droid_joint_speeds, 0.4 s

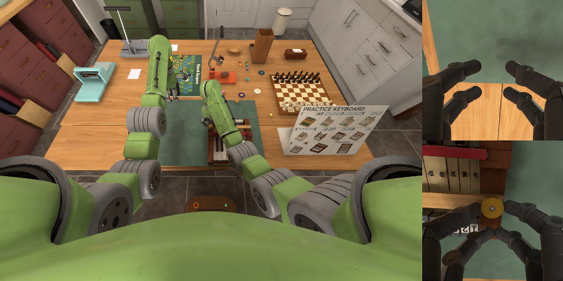R joints -23 24 21 62 131 133 59, 563 4 883, 2 1 -100, -8 100 0, 23, tips 17 -19 146, 18 20 147, -18 9 147, -18 -6 147. L joints 0 33 49 23 49 -134 50, 651 198 998, 0 1 -100, -100 0 0, 27, tips 18 22 147, 18 -21 147, -18 -21 147, -18 22 147. Torso joints 744. Base. Head 0 63. Camera 98 1 1571, 45 0 -89, 0 -100 0

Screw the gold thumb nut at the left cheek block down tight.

[0.00, 0.00, 0.00, 0.00, 0.00, 0.00, 0.00, 0.67, 0.002, -0.022, 0.001, 0.000, 0.023, 0.001, 0.000, 0.039, 0.000, 0.000, -0.045, 0.000, 0.00, 0.00, 0.00, 0.00, 0.00, 0.00, 0.00, 0.78, 0.000, 0.000, 0.000, 0.000, 0.000, 0.000, 0.000, 0.000, 0.000, 0.000, 0.000, 0.000, 0.000, 0.000, 0.000, 0.000, 0.00, 0.00]
